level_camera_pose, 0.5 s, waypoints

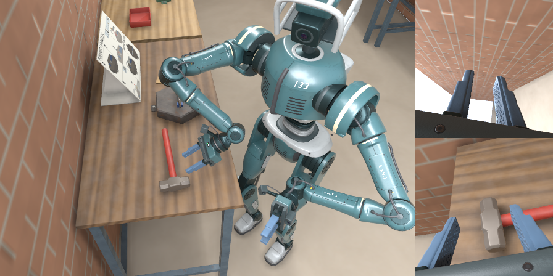R -72 995 772, -82 54 -19, -22 1 98, 64. L 169 950 461, -57 -1 -82, 8 99 -6, 26. Base. Camera 1138, 0 75 67, 100 0 0
R482749443418554481478501598064 L542738365443499418508599494026 B500500500

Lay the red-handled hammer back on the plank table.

done
